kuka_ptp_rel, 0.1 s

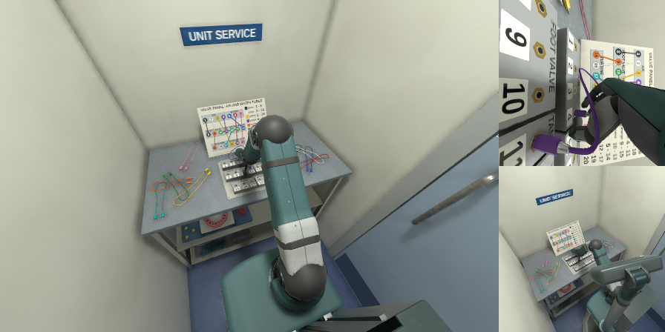R joints 4 45 104 -23 -51, 711 -66 41, 40 -50 -77, 83 56 7, 11, tips 18 28 108, 17 66 107, 7 42 72. Torso joints 639. Base. Head -19 47. Camera 15 148 740, 65 -22 -73, -32 -95 0

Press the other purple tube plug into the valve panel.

GRIP(12.6)
SET_thumb({thumb_x 0.3, thumb_y 1.2, thumb_z -0.2})
